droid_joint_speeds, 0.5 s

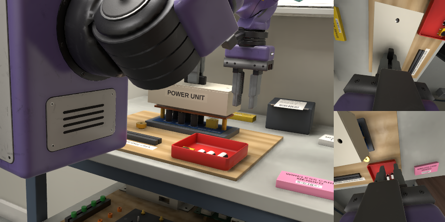R joints 138 27 39 100 -28 -77 59, 506 -162 124, 0 0 -100, 11 -99 0, 25. L joints 119 4 56 64 -21 -94 -9, 576 15 147, 0 0 -100, -99 -11 0, 13. Torso joints 679. Base. Camera -258 -519 288, 78 58 -23, 61 -79 5

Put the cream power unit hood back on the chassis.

[0.00, 0.00, 0.00, 0.00, 0.00, 0.00, 0.00, 0.73, -0.05, 0.00, -0.04, 0.04, -0.06, 0.11, -0.03, 1.00, 0.000, 0.000, 0.000, 0.000]
